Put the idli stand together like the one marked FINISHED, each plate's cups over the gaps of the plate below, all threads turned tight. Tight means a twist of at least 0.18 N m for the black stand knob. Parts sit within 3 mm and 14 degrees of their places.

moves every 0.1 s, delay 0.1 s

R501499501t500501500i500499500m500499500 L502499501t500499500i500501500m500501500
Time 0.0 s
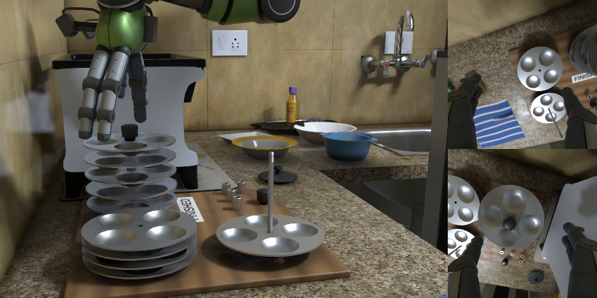C513 R456525484497600498449500586126t500425646i512574647m488574647e528478535 L467525409492600499520502598126t500575645i512426647m488426647e548465426

R506496500t500509500i500491500m500491500 L503499500500498501500t500495500i500505500m500505500
R513491498501501501500t500512500i500488500m500488500 L506500498499496502500i500505500m500505500
R525483494502503502500t500511500i500489500m500489500 L511501496498492503500t500497500i500501500m500501500
R538474490502504503500t500510499i500490499m500490499 L517503493497488505500t500491503i500506502m500506502
R549467488503505503500t500511500i500489500m500489500 L522504490496484506500t500499500i500501500m500501500
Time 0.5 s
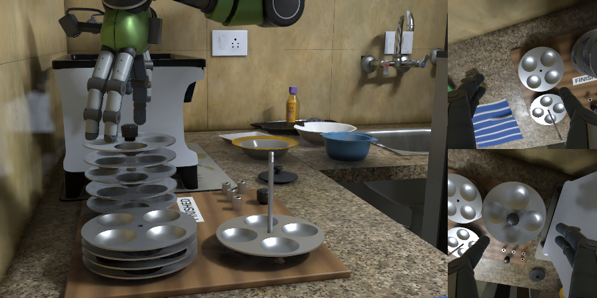C513 R460522483495600499451498587106t500437646i512561647m488561647e531480535 L468526408490599498514504599123t500570646i512430647m488430647e551469426

R556463487503506504500t500511500i500489500m500489500 L526505488495481508500t500492502i500507502m500507502
R560463490502507506500t500512500i500488500m500488500 L527505487495479508500t500487502i500511502m500511502
R564467496499508508500t500511500i500489500m500489500 L527505487495479508500t500484502i500512502m500512502
R563477505496509511500t500511500i500489500m500489500 L526505487495479508500t500507498i500495498m500495498
R558488515492509514500t500511500i500488500m500488500 L526505488495479508500
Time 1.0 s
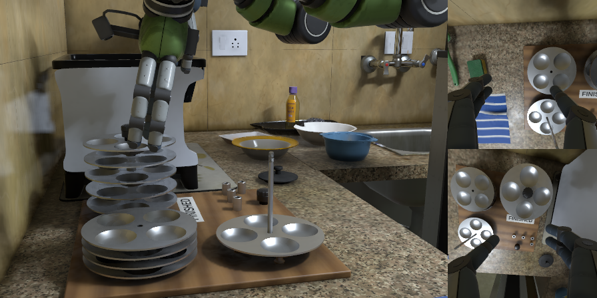C513 R482509479487599502459493591073t500454646i512544647m488544647e545490535 L478528403482598488487510599095t500554649i512443649m488443649e566483430

R551502526488508516500t500512500i500488500m500488500 L526505488495479509500
R545515535486505517500t500505499i500497499m500497499 L526505488495478509500
R538528541488500514500t500515497i500489498m500489498 L526506488495478509500t500502499
R530540543492495510500t500504499i500497499m500497499 L526506488495479508500
R522549542496489505500t500512498i500489499m500489499 L525506488495480508500
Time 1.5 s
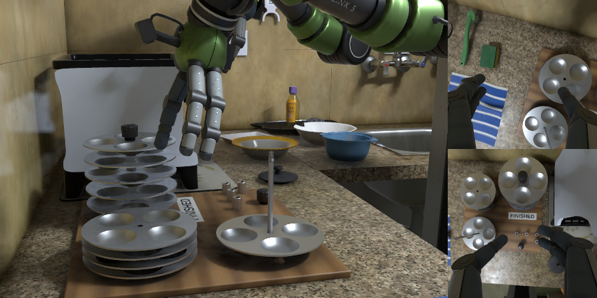C513 R500513489467594488467500594043t500470644i512531646m488531646e573502552 L488531397476594475457513590120t500569646i512432647m488432647e581494435

R514556540499485500500t500496501i500502501m500502501 L523507488495481508500
R509558536501484498500 L518510490496484506500
R505557531502484497500 L513514493497489504500
R502549523502488497500t500497501 L507513497
R499539513502492498500 L504509499
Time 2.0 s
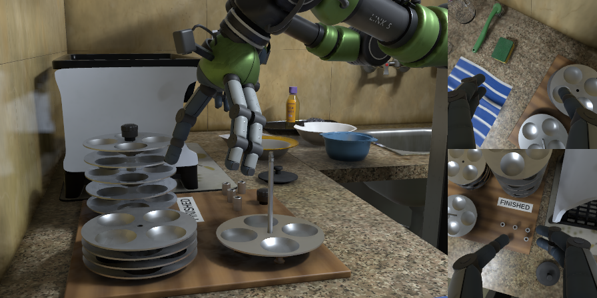C513 R505535504469593481449500586045t500469645i512531646m488531646e590503563 L495535393475590465438513577120t500569645i512432647m488432647e593499441

R498526505 L502504500500499501500
hold
hold
hold
R501500501
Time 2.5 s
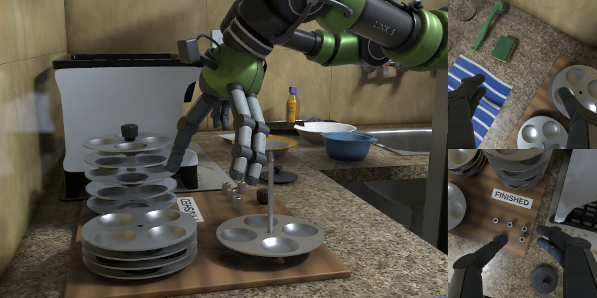C513 R504543506471594481445500583046t500468646i512531646m488531646e590503562 L495536392475590464437512576120t500569645i512432647m488432647e595499442

hold
hold
hold
hold
L502498501
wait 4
R501502501 L501502501
R501509501e499509500 L501509501e499509500
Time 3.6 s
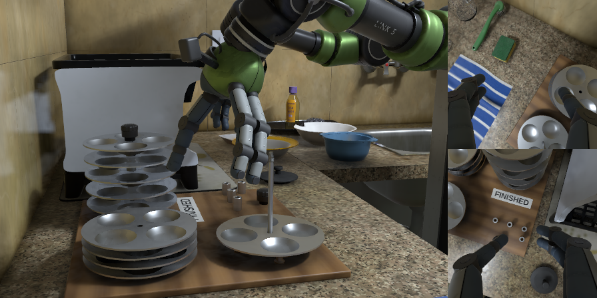C513 R504543506471594481445500583046t500468646i512531646m488531646e590503563 L496536392475590464437512576120t500569645i512432647m488432647e595500442

R501518501e499518500 L501518501e499518500
R501527501e500526500 L501527501e500525500
R501531500e500528500 L501531500e500528500
R501532500e500528500 L501532500e500528500
R501529500e499528500 L501529500e499528500
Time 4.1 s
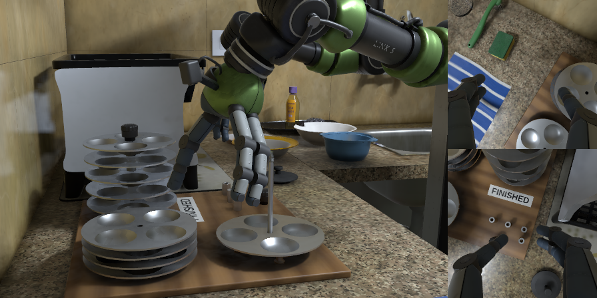C513 R504551506471594481445500583046t500468646i512531646m488531646e590510563 L496544393475590464437513576120t500569645i512432647m488432647e595506442

R501527501e499528500 L501526501e499528500
R501522501e499528499 L501522501e498528499
R501515501e498522499 L501514501e498521499
hold
hold
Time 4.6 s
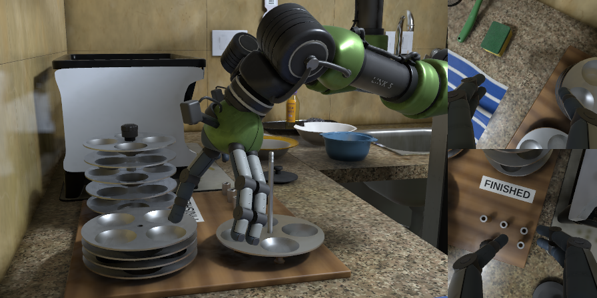C513 R504561506471594481445500583046t500468646i512531646m488531646e590521563 L496554393475590464437512576120t500569645i512432647m488432647e595517442

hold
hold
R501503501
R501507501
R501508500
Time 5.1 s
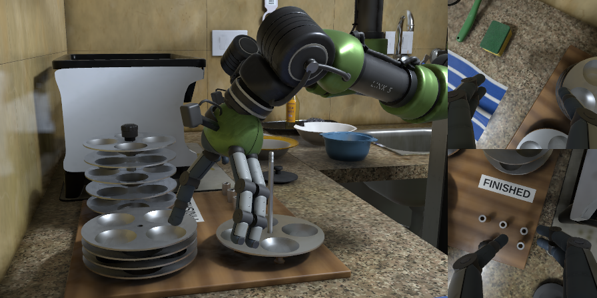C513 R504562506471594481445500583046t500468646i512531646m488531646e590522563 L496555393475590464437512576120t500569645i512432647m488432647e595518442

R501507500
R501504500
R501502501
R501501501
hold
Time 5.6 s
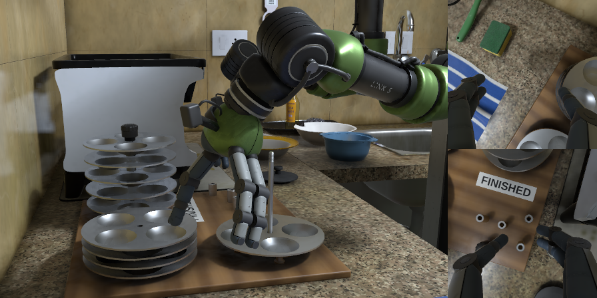C513 R504565506471594481445500583046t500468646i512531646m488531646e591522563 L496555393475590464437512576120t500569645i512432647m488432647e595518442

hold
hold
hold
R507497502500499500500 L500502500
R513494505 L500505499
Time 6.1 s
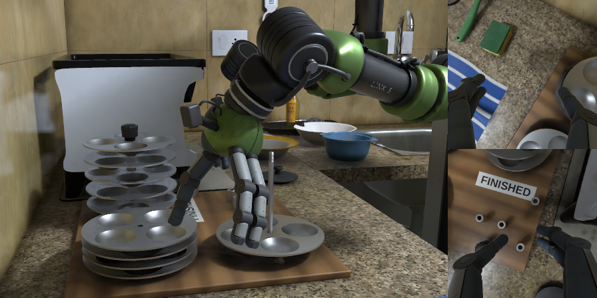C513 R504565506471594481445500583046t500468646i512531646m488531646e591522563 L496555393475590464437512576120t500569645i512432647m488432647e595518442

R522492508500498500500 L500508499
R527492510500498500500 L500508499
R521499507500498500500 L501506500
R512506503 L501504500
R504508500
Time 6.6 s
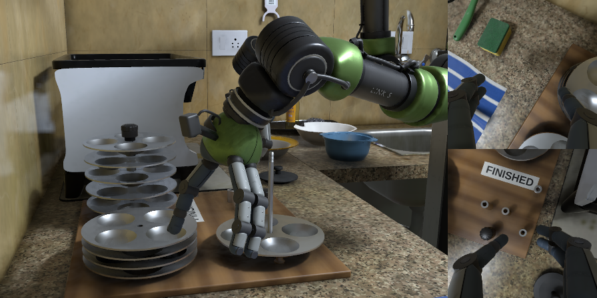C513 R512563509472594481443500582046t500468646i512531646m488531646e597521565 L496558392475590464437512576120t500569645i512432647m488432647e595518442

hold
hold
hold
L501499501
hold
R501500501
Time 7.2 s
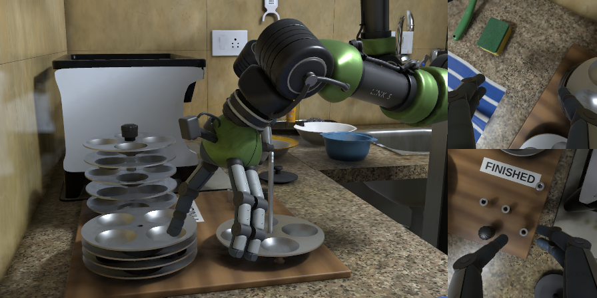C513 R512565508472594481443500582046t500468646i512531646m488531646e598521566 L495558392475590464437512576120t500569645i512432647m488432647e595518442

hold
hold
R499506499t500509500i500492500m500492500
R498513498t500504500i500498500m500498500
R498520498t500513496i500490498m500490498
R498524499t500505500i500495500m500495500
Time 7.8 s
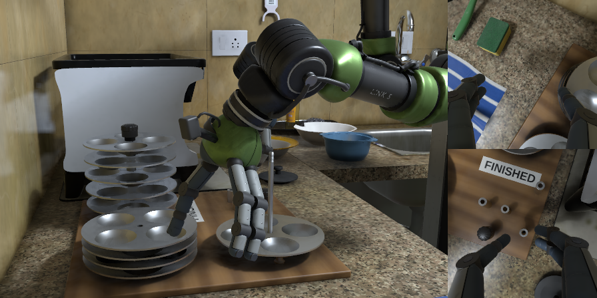C513 R512567508472594481442500582037t500473646i512527647m488527647e597521565 L495558392475590464437512576120t500569645i512432647m488432647e595518442

R499523499
R500519500t500500502i500497501m500497501
R501514500t500509497i500492498m500492498
R501509500t500501500i500498500m500498500
R501505500t500499500
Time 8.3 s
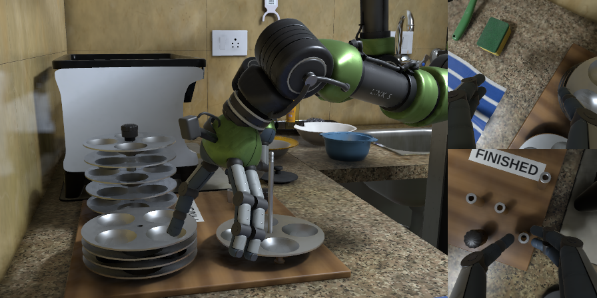C513 R511575507472594481443500582023t500480645i512520646m488520646e597521565 L495558392475590464437512576120t500569645i512432647m488432647e595518442

hold
hold
hold
Rt500503500i500496500m500496500
Rt500504500
Ri500495500m500495500
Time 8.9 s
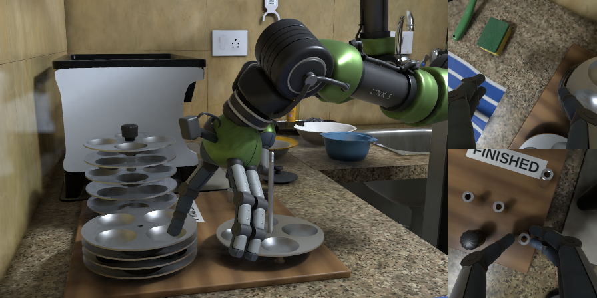C513 R511576507472594480443500582023t500479645i512519646m488519646e597521565 L495558392475590464437512576120t500569645i512432647m488432647e595518442

Rt500504500i500495500m500495500
Rt500504500i500496500m500496500
Rt500501500i500499500m500499500
Rt500506498i500495498m500495498
Rt500512495i500490496m500490496
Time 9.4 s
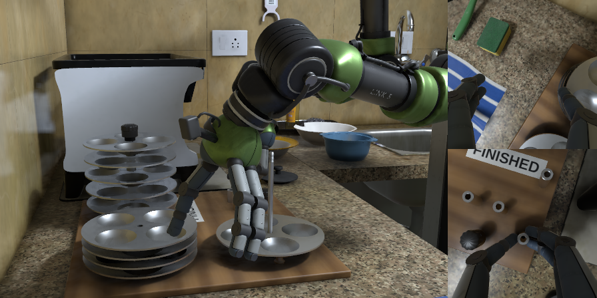C513 R511576507472594481443500582011t500485645i512513646m488513647e597521565 L495558392475590464437512576120t500569645i512432647m488432647e595518442

Rt500517492i500486494m500486494
Ri500488495
R501498501t500514494
R501491501
R501481499
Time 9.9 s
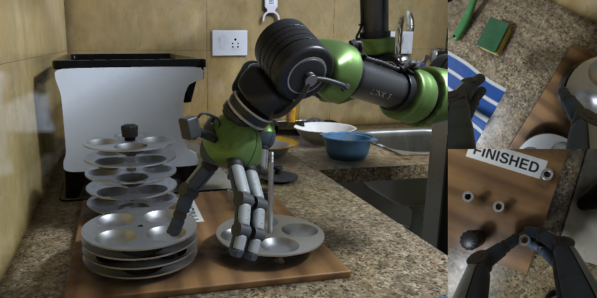C513 R511576507472594480443500582006t500488643i512511645m488512646e597521565 L495558392475590464437512576120t500569645i512432647m488432647e595518442

R502469493t500513495
R503460483
R504459468501499500500
R505461454t500512495i500489496m500488495
R506465445501499500500t500511495i500490496
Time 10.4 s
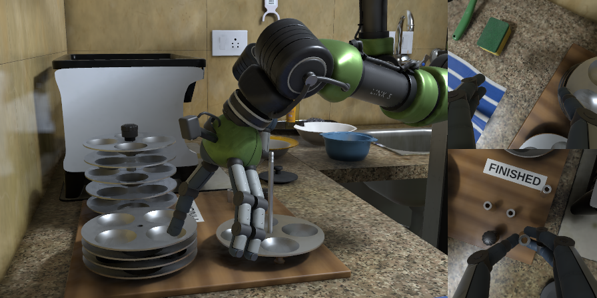C513 R512565503472594481442500582006t500488644i512511645m488512646e595522565 L495558392475590464437513576120t500569645i512432647m488432647e595518442

R508468440501499499500m500489495
R509469438t500510496m500489496
R509469437501499499500
R509470437i500491497m500490496
R509470437502499500500t500509496
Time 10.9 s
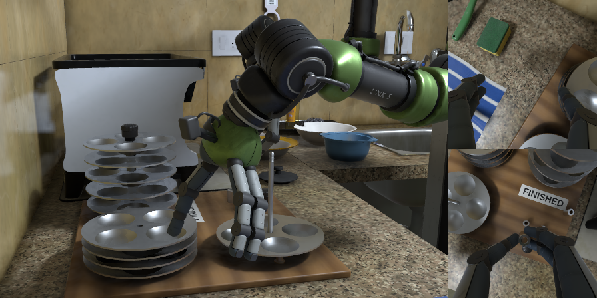C513 R514552480473595483441498581006t500488644i512511646m488512646e583522558 L495558392475590464437513576120t500569645i512432647m488432647e595518442

R508470438
R508470438m500491496
R508469438501500499500t500508497i500492497
R509470439501499499500m500491497
R508472443
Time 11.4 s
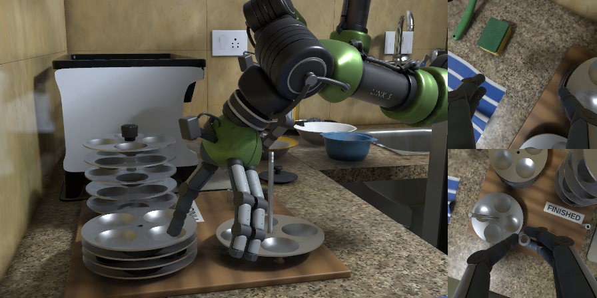C513 R517541454473595485441496581006t500488644i512511646m488511646e571518541 L495558392475590464437513576120t500569645i512432647m488432647e595518442

R507477450501499500500
R505489464
R504501478t500507497i500493497m500492497
R503505490i500494497m500493497
hold
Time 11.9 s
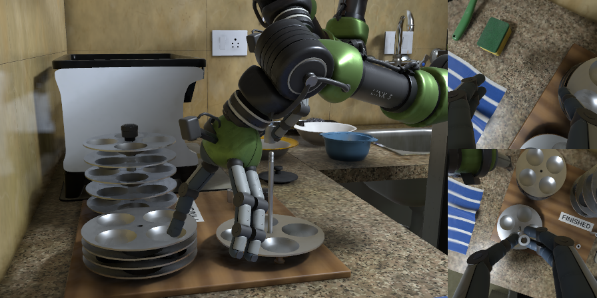C513 R519534436474596487440495580007t500488644i512511646m488511646e565512526 L495558392475590464437512576120t500569645i512432647m488432647e595518442

R501501500i500494498
hold
Rt500509496i500493497m500492496
hold
hold
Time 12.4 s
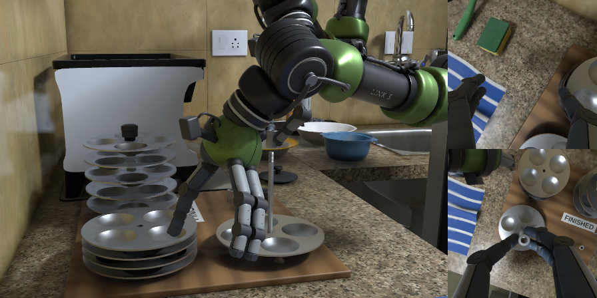C513 R519535434474596486440495580007t500487644i512511646m488511646e565512525 L495558392475590464437512576120t500569645i512432647m488432647e595518442

Ri500492497m500491497
Rt500510496i500491496m500489496
Rt500511495i500490496
hold
Rt500511496
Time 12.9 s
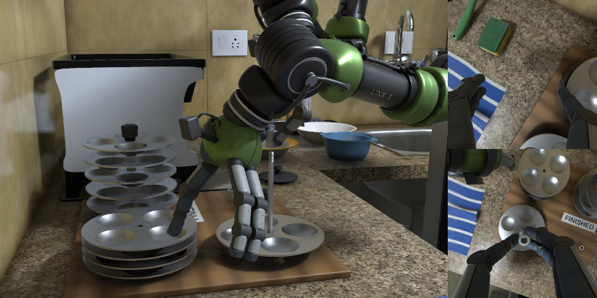C513 R519535434474596486440495580006t500488644i512511645m488511646e565512525 L495558392475590464437512576120t500569645i512432647m488432647e595518442

R500500501
R500500501502500498500
R499501500504500497500
R499502500504500497500t500510496i500492497m500490496
R500504501t500509496m500491496
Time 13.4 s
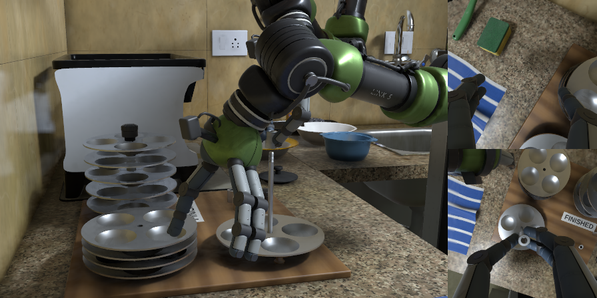C513 R519536434476596488440494580006t500488644i512511645m488511646e564512524 L495558392475590464437512576120t500569645i512432647m488432647e595518442

R501504501
R501504502
R501504502t500508497i500493497
R501503502
R501502501
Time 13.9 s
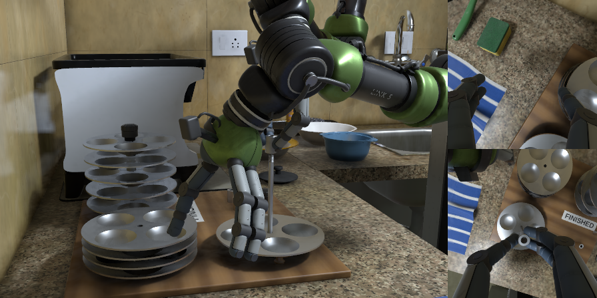C513 R519537434477597490440494580006t500487644i512511646m488511646e564511524 L495558392475590464437512576120t500569645i512432647m488432647e595518442

hold
hold
hold
R500506501
R500514501
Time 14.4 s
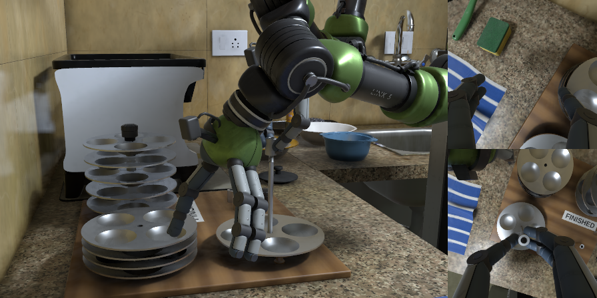C513 R519538434477597490440494580006t500487644i512511645m488511646e564511524 L495558392475590464437512576120t500569645i512432647m488432647e595518442

R501526502499500501500
R501536502498500502500
R501548502498500503500
R501559502498500504500t500510496i500492497m500491497
R501558502497500504500t500511496i500491497
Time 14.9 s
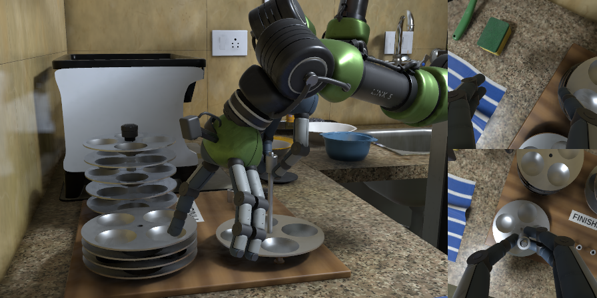C513 R519551434475596489440494580006t500487644i512511645m488511645e566513526 L496558392474590464437512576120t500569645i512432647m488432647e595518442

R502552502497500504500
R502540502497500503500
R502527502t500510496
R501515502t500509496i500492497m500492497
Rt500508497m500493497
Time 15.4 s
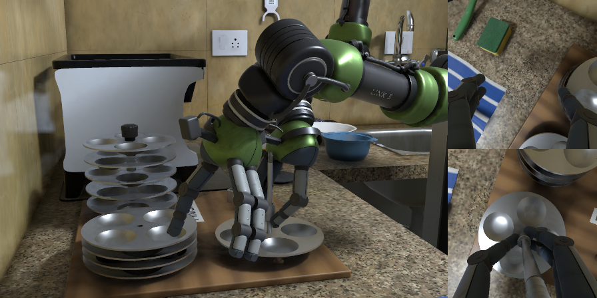C513 R519568434471595486440494580006t500488644i512511646m488511645e569515531 L495558392475590464437512576120t500569645i512432647m488432647e595518442

Rt500507497i500493497
Rm500494498
R501500501
Ri500494497
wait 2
R501498501t500505498i500495498m500495498
R501497501t500502499i500498499m500498499
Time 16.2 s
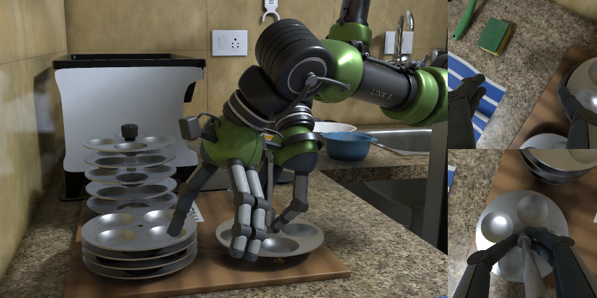C513 R519570434471595486440494580006t500487644i512511646m488511646e569515531 L495558392475590464437512576120t500569645i512432647m488432647e595518442

Rt500499500i500501500m500501500
R500495501t500498500i500502500m500502500
R500488501t500497500i500503500m500503500
R500477501t500496500i500504500m500504500
R501460501t500487500i500513500m500515500
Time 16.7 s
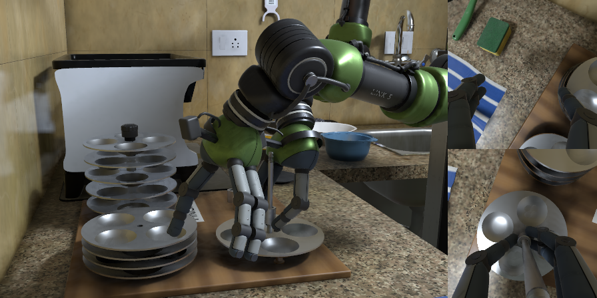C513 R519568434471595486440494580011t500485645i512513646m488513646e569515531 L495558392475590464437512576120t500569645i512432647m488432647e595518442

R501446502t500480501i500521501m500521501
R499434502t500474501i500527501m500527501
R495431501499500501500t500472500i500528500m500528500
R478441500497500501500t500472500i500529500m500528500
R459457499494500502500t500472500i500524500m500524500
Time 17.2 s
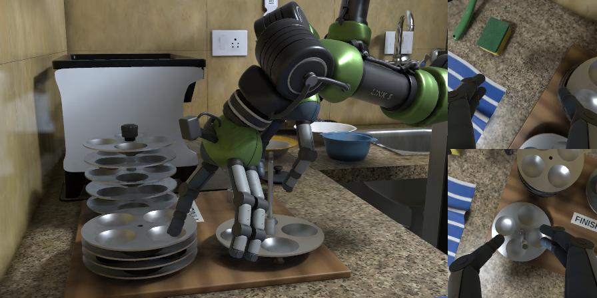C513 R519548434471594485440494580066t500457646i512541647m488541647e568514529 L495558392475590464437512576120t500569645i512432647m488432647e595518442

R442479499492500503500i500519500m500519500
R433497498490500503500i500512499m500512499
R429511498489500503500
R429520498489500504500
R430524498489500504500
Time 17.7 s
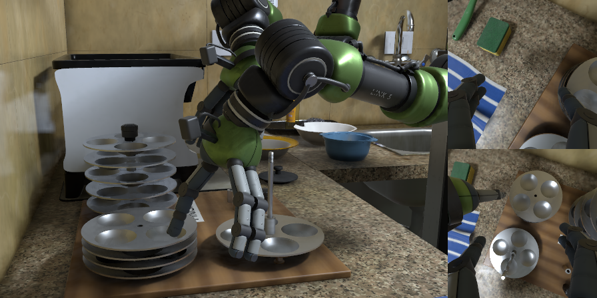C513 R497539433468591475440501580122t500429646i512569647m488568647e558510526 L495558392475590464437512576120t500569645i512432647m488432647e595518442

R431525497489500504500
R434527498489500504500
R440527499490500503500
R457527500493501503500
R474525501
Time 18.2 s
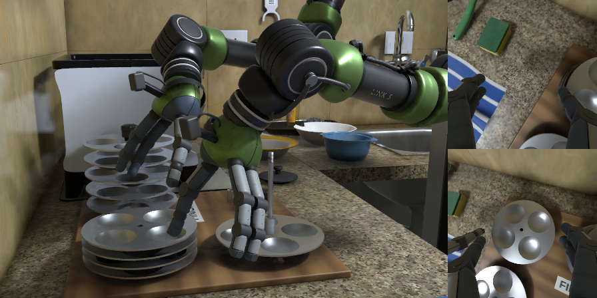C513 R470550431464585462440510579123t500429646i512569647m488569646e544503523 L495558392475590464437512576120t500569645i512432647m488432647e595518442

R489518501
R497509501499500501500
hold
hold
hold
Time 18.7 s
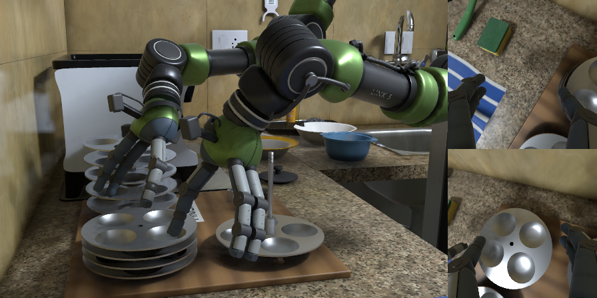C513 R463556430463583460440511579123t500429646i512569647m488569646e540500522 L495558392474590464437512576120t500569645i512432647m488432647e595518442

R500500501
hold
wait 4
R501498502
hold
hold
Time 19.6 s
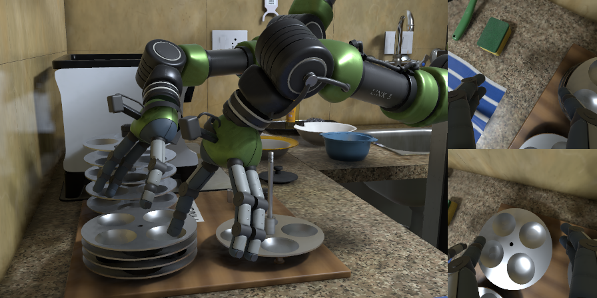C513 R463557430463583459440511579123t500429646i512569647m488569646e540499522 L495558392475590464437512576120t500569645i512432647m488432647e595518442

hold
R502502502 L501502501
R502506502 L501506501
R502511502 L501511501
R501514502 L500514501
R501514501 L500515502
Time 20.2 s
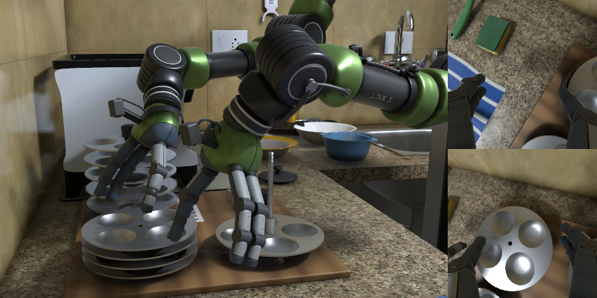C513 R463559431463583460440511579123t500429646i512569647m488569646e540500522 L495561392475590464437512576120t500569645i512432647m488432647e595518442

R502513500 L499513503
R503509498 L498510505
R505506496 L497506506
R505502496 L497502507
R505501496 L497500506
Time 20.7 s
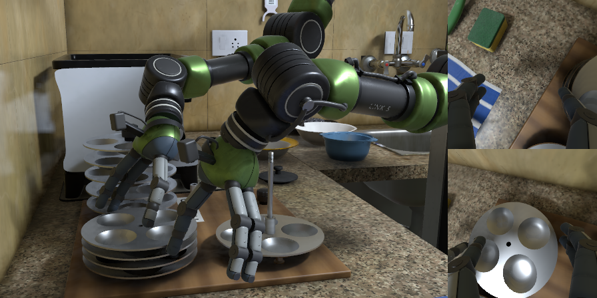C513 R464564430463583460440511579123t500429646i512569647m488569646e539498521 L495565393475590464437512576120t500569645i512432647m488432647e595518442

R504499497 L497499506
R504499498
Rm500498501
R502497500 L500497503
R503489501m500495502 L501490502t500503499
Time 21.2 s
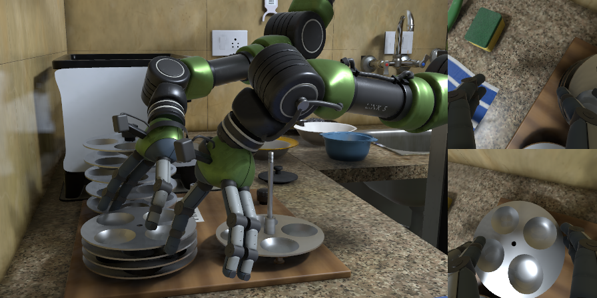C513 R465564428462583460440511579125t500429646i512569647m488574645e539498520 L494565394475590464436512576118t500567646i512432647m488432647e595518443

R505479501m500493503 L504480503t500504499
R513466503m500492503 L512466504
R523455505m500491503 L522455506t500505499
R534448507m500490503 L533447508t500506498
R541444508m500490503 L540444509500499500500
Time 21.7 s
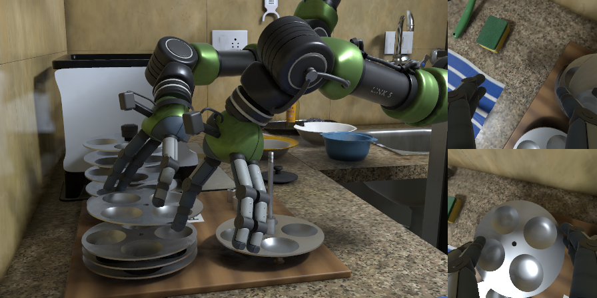C513 R469553429463583460440511579125t500429646i512569647m488574645e543502523 L497555395475590464437513576117t500567647i512432647m488432647e597519443

R546444509m500489503 L545444511t500507498
R550447510m500489503 L549447511t500507497
R556459511500499499500m500488503 L555458513t500508497
R563471512 L562471514
R568484512m500487504 L568484515
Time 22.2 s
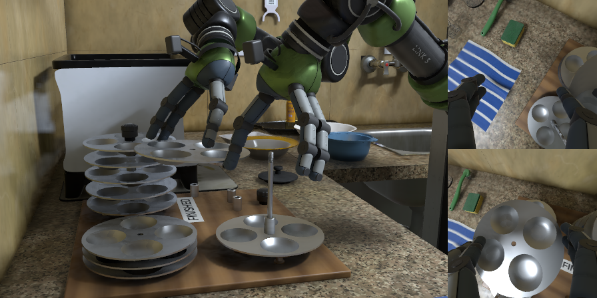C513 R487534433463583459440511579125t500429646i512569647m488572646e555510529 L516536398475590464436513576118t500567646i512432647m488432647e606521447

R570492513 L569492516t500509497
R564499512m500487504 L562499515
R553504510499499500500 L551504513500499500500
R536510507m500486504 L534510509t500509496
R521514503m500485504 L519514506t500510496
